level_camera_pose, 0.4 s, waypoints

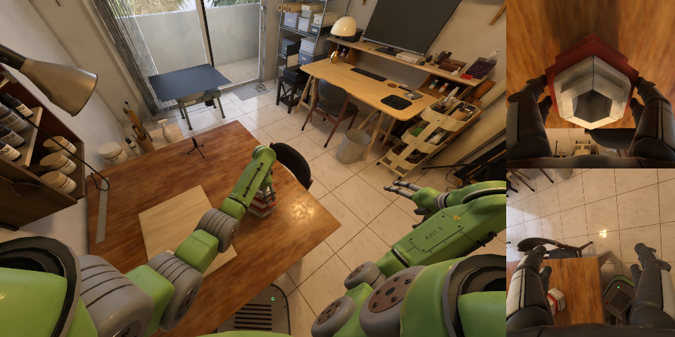R 530 534 270, 17 88 44, 45 33 -83, 126, tips 18 -74 147, 18 74 147, -18 74 147, -18 -74 147. L 45 723 443, 2 100 1, -52 0 86, 124, tips 19 72 147, 18 -68 147, -18 -68 147, -18 71 146. Base. Camera 861, 0 78 63, 100 0 0
R633634318517588544545533417126t500500500i500500500m500500500r500500500 L511681361502600501448500586124t500500500i500500500m500500500r500500500 B500500500

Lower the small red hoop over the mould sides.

L511681361502600501448500586126t500507498i500492498m500491498r500507499
